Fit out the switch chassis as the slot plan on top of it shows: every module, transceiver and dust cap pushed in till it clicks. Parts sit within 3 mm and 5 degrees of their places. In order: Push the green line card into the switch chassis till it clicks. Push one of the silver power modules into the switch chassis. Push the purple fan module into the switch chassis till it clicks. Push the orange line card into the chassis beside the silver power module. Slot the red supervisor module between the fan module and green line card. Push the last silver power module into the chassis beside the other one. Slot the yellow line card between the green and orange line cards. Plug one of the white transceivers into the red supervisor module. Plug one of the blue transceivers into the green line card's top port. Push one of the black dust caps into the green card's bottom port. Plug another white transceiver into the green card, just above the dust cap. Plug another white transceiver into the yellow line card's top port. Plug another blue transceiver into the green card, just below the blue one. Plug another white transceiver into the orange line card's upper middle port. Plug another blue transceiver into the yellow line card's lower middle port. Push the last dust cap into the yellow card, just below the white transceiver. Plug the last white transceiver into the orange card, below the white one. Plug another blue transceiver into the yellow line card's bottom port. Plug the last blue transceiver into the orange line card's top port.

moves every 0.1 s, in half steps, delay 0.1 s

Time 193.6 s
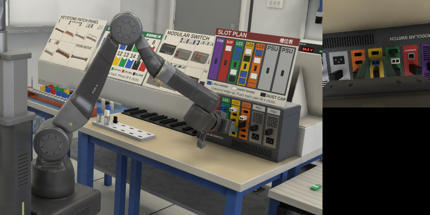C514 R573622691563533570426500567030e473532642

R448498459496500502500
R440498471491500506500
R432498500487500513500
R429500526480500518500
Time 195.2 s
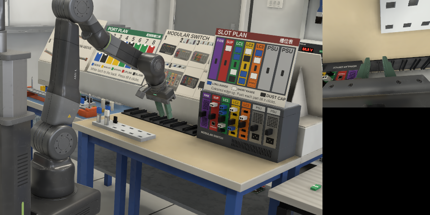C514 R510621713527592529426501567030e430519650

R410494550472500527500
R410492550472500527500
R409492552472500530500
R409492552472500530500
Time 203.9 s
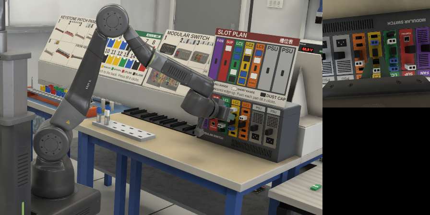C514 R571610687563533570426500567015e463527641

R506500509
R506500509
R506500509
R505500511
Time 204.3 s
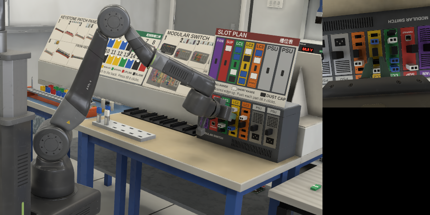C514 R572610689564533570426500567015e464528642

R507500512
R508500513
R508500513
hold
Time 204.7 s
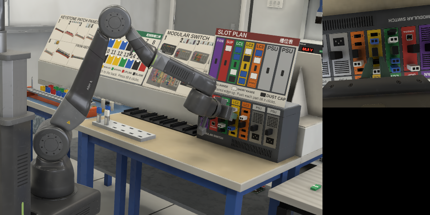C514 R573610690564533570426500567015e465528642

hold
R499502504
R499502502500500500515
hold
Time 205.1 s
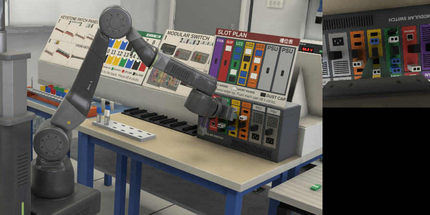C514 R573610690564533570426500567015e465528642

hold
hold
hold
R496498499
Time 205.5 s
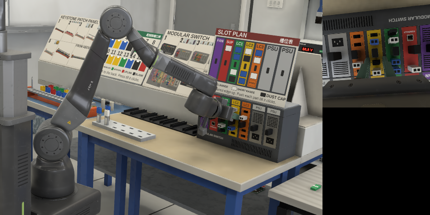C514 R574610690563534570426500567030e465528642

R493496495
R480498479
R462498464
R446498458499498502500
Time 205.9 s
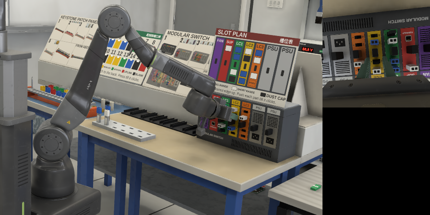C514 R571610687563534570426500567030e464528642

R438500467494498505500
R433504495487500513500
R427506522480500518500
R417508540475500522500
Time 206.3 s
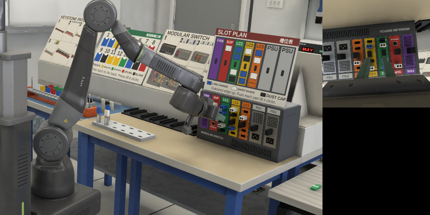C514 R558611683561542567426499567030e454523640

R409510544471500524500
R405508547470500526500
R405506547472500527500
R407506548472500527500
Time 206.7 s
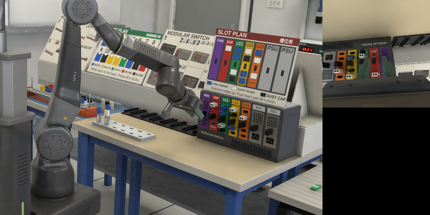C514 R538613693551565557426500567030e436519643

R407508548470500526500
R406508545470502526500
R406506542470502526500
R406504542470500526500
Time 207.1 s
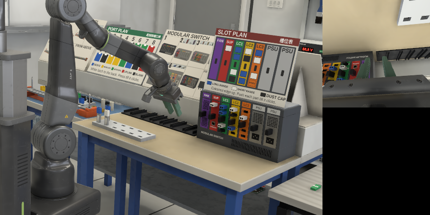C514 R518615703537584541426500567030e426518643

R405504544472500527500
R404506545472500527500
R404506545472500527500
R403504543471500529500
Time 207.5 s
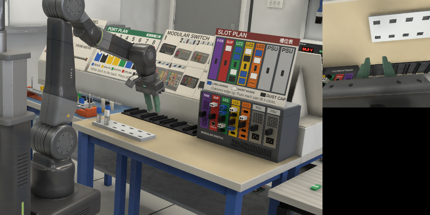C514 R498616712520596521426501567030e424518644

R403502543471500529500
R404502545472500530500
R404502545472500530500
R404502545472500530500
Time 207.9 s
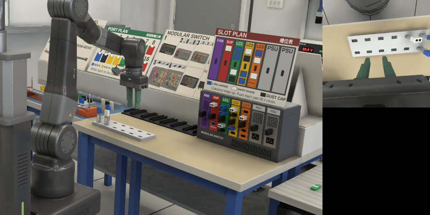C514 R477616722501600500426501567030e426519652

R405502544474500528500
R412502539475500526500
R426504534477500523500
R447512524485500519500
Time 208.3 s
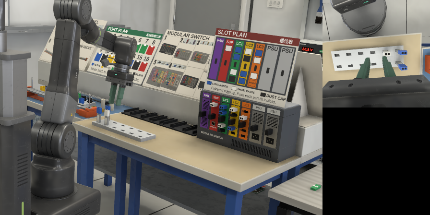C514 R458616730484597481426501567030e428522665

R468518515492502512500
R484512506
R494504501499500502500
hold
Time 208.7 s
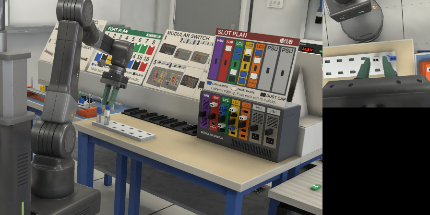C514 R452619733478594475426500568030e428524672

hold
hold
hold
R502498497
hold
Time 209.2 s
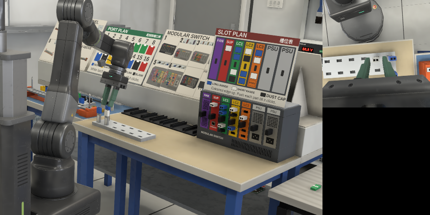C514 R452619733477594475426500567030e428524673

hold
hold
R499512497
R499526497
R500530500
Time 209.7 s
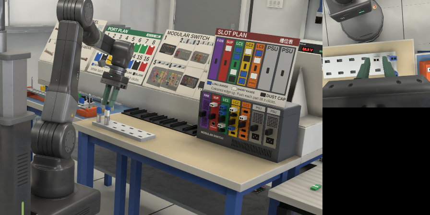C514 R452620733477594475426500567030e429524673

R500528500
R499524497
R499520497
hold
